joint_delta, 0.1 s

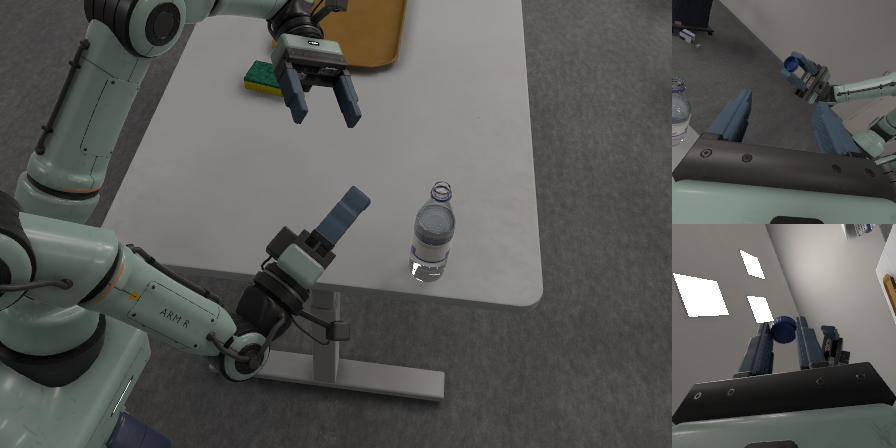R joints 102 -56 137 112 -16 -81 -42, 317 311 322, 38 88 28, -27 40 -88, 30. L joints 61 15 -9 86 62 115 71, 238 450 332, 55 -82 -18, -72 -57 39, 74. Torso joints 291. Camera 447 -191 929, -18 60 -78, 96 30 0

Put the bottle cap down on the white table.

R517433473444473400602470 L509484524517494497504496
